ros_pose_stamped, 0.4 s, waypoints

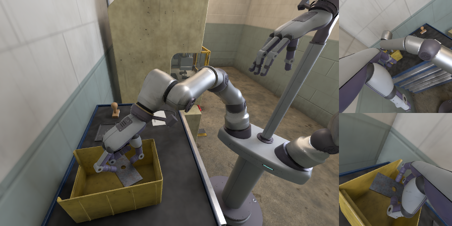R 755 -233 1063, 14 8 -99, 97 -19 12, 16, tips 17 24 117, 26 80 114, 6 32 79, -11 28 71. L 316 -58 1301, 0 0 -100, -87 50 0, 106, tips 17 12 136, 28 -115 137, 6 -116 138, -18 -116 134. Camera 864 33 1437, -61 -56 -57, -70 72 4
right_pose: {position: {x: 0.7552, y: -0.2331, z: 1.0629}, orientation: {x: 0.769, y: 0.634, z: 0.078, w: 0.014}}
right_gripper: {position: 0.0158}
right_thumb: {thumb_x: 0.0165, thumb_y: 0.0236, thumb_z: 0.1172}
right_index: {index_x: 0.0257, index_y: 0.0799, index_z: 0.1144}
right_middle: {middle_x: 0.0055, middle_y: 0.0320, middle_z: 0.0789}
right_ring: {ring_x: -0.0110, ring_y: 0.0281, ring_z: 0.0708}
left_pose: {position: {x: 0.3157, y: -0.0577, z: 1.3012}, orientation: {x: 0.502, y: -0.865, z: 0.001, w: 0.000}}
left_gripper: {position: 0.1056}
left_thumb: {thumb_x: 0.0165, thumb_y: 0.0121, thumb_z: 0.1358}
left_index: {index_x: 0.0284, index_y: -0.1149, index_z: 0.1373}
left_middle: {middle_x: 0.0055, middle_y: -0.1156, middle_z: 0.1378}
left_ring: {ring_x: -0.0176, ring_y: -0.1160, ring_z: 0.1338}

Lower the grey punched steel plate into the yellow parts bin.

right_pose: {position: {x: 0.7539, y: -0.2347, z: 1.0103}, orientation: {x: 0.763, y: 0.645, z: 0.043, w: -0.004}}
right_gripper: {position: 0.0009}
right_thumb: {thumb_x: 0.0199, thumb_y: 0.0456, thumb_z: 0.1080}
right_index: {index_x: 0.0238, index_y: 0.0601, index_z: 0.1024}
right_middle: {middle_x: 0.0055, middle_y: 0.0320, middle_z: 0.0788}
right_ring: {ring_x: -0.0110, ring_y: 0.0281, ring_z: 0.0711}
left_pose: {position: {x: 0.3155, y: -0.0577, z: 1.3012}, orientation: {x: 0.502, y: -0.865, z: 0.000, w: 0.000}}
